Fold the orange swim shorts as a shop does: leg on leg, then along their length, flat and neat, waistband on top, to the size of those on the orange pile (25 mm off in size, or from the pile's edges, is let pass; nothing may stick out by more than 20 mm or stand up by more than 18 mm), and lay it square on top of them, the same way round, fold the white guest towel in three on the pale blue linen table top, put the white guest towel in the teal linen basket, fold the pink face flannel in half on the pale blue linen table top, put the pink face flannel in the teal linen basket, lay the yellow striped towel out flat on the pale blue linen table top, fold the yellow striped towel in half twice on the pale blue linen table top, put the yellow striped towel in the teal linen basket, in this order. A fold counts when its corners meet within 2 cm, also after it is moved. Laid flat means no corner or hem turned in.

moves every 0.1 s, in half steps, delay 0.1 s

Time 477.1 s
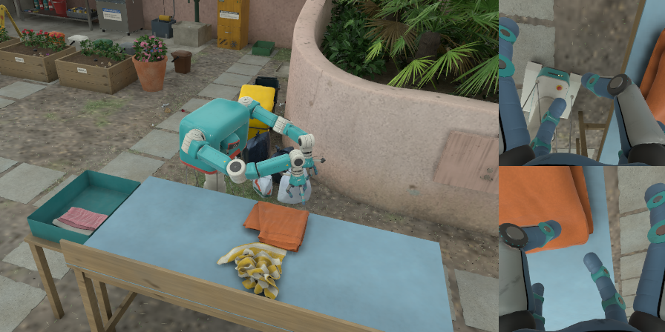C533 R581790634515599500595486527033t500465623i575500622m500512623r425500622e505757637 L596790676512599492558487419029t500509623i575500622m500467623r425500622e567752749

B538499490
B548499486
L498504502 B556498487
B558498488
B555497491
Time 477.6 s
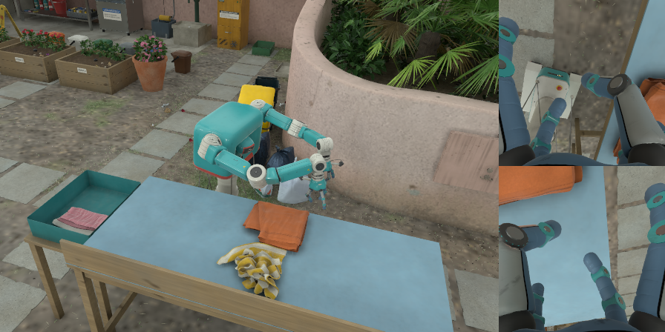C533 R606791624514599500595486528033t500465623i575500622m500512623r425500622e528757627 L620791666511599492558487420029t500509623i575500621m500467623r425500622e586752742

R494496504 B548497495
B537497499
B523496502
B509496502
B502496498
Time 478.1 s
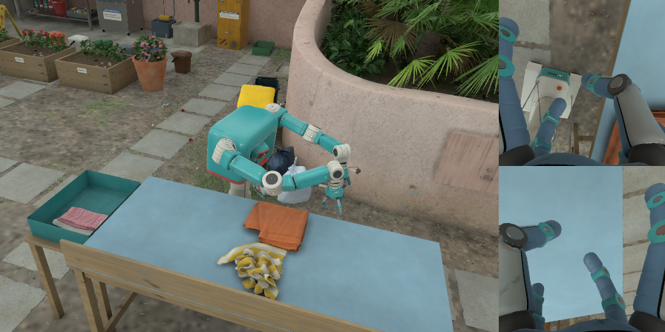C533 R621791612514599500596487526033t500465623i575500622m500512623r425500622e545757616 L636791654511599492557487419029t500509623i575500622m500467623r425500622e606752729

B501496486
B501496471
R500504498 L494504504 B501495458
B502494449
R498500502 B502492443
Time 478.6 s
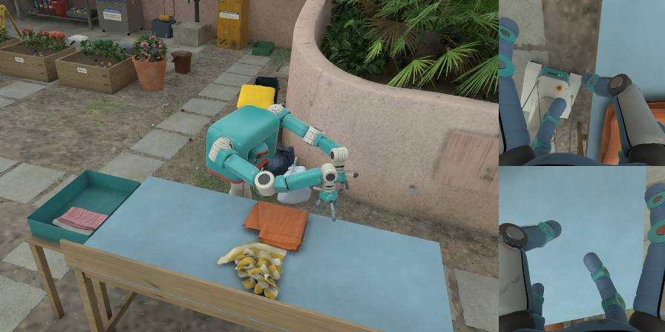C533 R609790603514599498598486517033t500465623i575500622m500512623r425500622e537757614 L629791643510599491549487414029t500509623i575500621m500467623r425500622e607752722

B503489438
L500502506 B504487431
R500500500 B505484430
L498502508 B506481430
R502500500 B507478430
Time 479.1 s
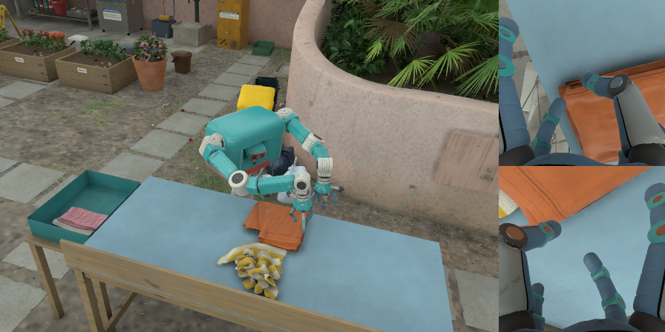C533 R575790582513599495599486490033t500465623i575500622m500512623r425500622e510757611 L604790615507599488524487404029t500509623i575500621m500467623r425500622e604751698

B507475437
B506472445
B506469453
B505467450
B505463468
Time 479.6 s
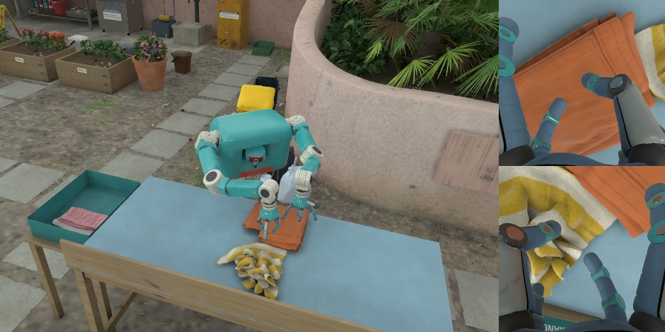C533 R535792567511599492591487462033t500465623i575500622m500512623r425500622e479758616 L573792590503599488495488401029t500509623i575500622m500467623r425500622e597752672

R502494514 L501494524 B504460484
B503458491
L497498516 B501457499
R502502502 B500456506
hold
